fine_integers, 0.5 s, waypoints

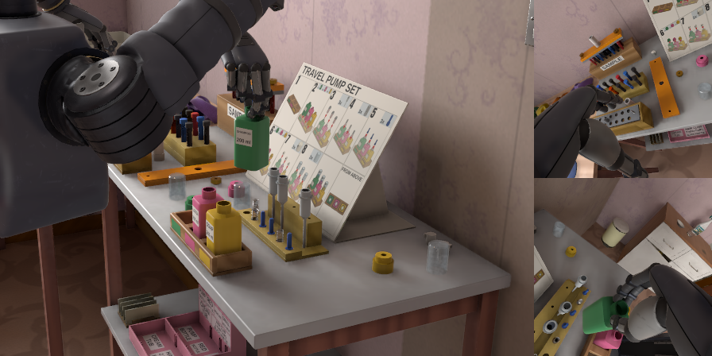R 457 -40 1069, 0 -1 -100, -30 -95 1, 17, tips 15 30 124, 24 61 125, 6 63 125, -10 43 56, -22 42 51. L 397 395 1080, 0 0 -100, -100 0 0, 96, tips 15 12 123, 21 -106 124, 4 -106 125, -13 -107 122, -28 -104 102. Base. Camera -428 -1013 1413, 65 68 -34, 73 -68 1
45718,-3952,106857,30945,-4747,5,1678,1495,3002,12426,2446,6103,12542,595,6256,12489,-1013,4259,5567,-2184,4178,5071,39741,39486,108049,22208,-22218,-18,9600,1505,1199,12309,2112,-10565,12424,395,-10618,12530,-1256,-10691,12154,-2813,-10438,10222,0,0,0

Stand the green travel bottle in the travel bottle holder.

40114,4490,100934,28712,-12400,-108,199,1702,5024,11792,2226,5126,12253,569,5313,12101,-1063,4209,5614,-2141,4178,5069,39726,39504,108043,22206,-22217,-1,9600,1505,1196,12309,2112,-10564,12424,395,-10617,12530,-1257,-10692,12153,-2814,-10437,10222,-16,0,1
